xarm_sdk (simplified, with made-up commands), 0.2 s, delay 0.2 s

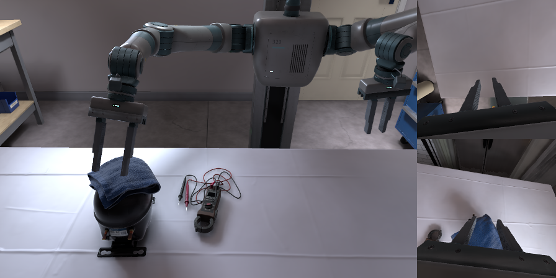R 890 -524 248, 56 -11 -82, -5 -99 10, 60. L 588 215 206, -1 10 -99, 12 -99 -10, 34. Camera 1460 -239 733, -83 -7 -56, -8 100 0
right.set_servo_cartesian([890.0, -524.2, 247.6, 173.1, -34.4, 1.1])
right.set_gripper_position(396)
left.set_servo_cartesian([587.9, 215.0, 205.8, -174.1, -0.2, 6.8])
left.set_gripper_position(225)

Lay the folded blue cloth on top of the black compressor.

right.set_servo_cartesian([888.7, -524.3, 250.6, 173.1, -34.3, 1.1])
left.set_servo_cartesian([588.0, 215.0, 205.7, -174.2, -0.1, 6.8])
